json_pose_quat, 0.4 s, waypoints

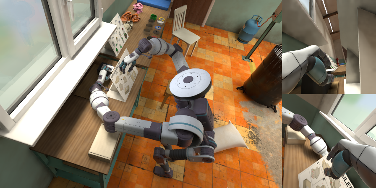R 619 -221 306, 13 12 -98, 70 69 17, 31, tips 22 32 153, 30 83 155, 6 83 155. L 815 -348 95, -20 -87 -45, -30 49 -82, 35, tips 21 -30 153, 30 -86 154, 6 -86 154. Base. Camera 344 815 1328, 7 -64 -77, -95 -27 13
{"right": {"position": [0.619, -0.221, 0.306], "rotation": [0.036, 0.386, 0.918, 0.080], "gripper": 0.031, "thumb": [0.022, 0.032, 0.153], "index": [0.030, 0.083, 0.155], "middle": [0.006, 0.083, 0.155]}, "left": {"position": [0.815, -0.348, 0.095], "rotation": [0.165, 0.078, -0.847, 0.498], "gripper": 0.035, "thumb": [0.021, -0.030, 0.153], "index": [0.030, -0.086, 0.154], "middle": [0.006, -0.086, 0.154]}, "base": [0.000, 0.000, 0.000]}

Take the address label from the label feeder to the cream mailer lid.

{"right": {"position": [0.620, -0.221, 0.306], "middle": [0.006, 0.083, 0.154]}, "left": {"position": [0.819, -0.389, 0.090], "rotation": [0.178, 0.089, -0.842, 0.502], "thumb": [0.022, -0.030, 0.153]}}
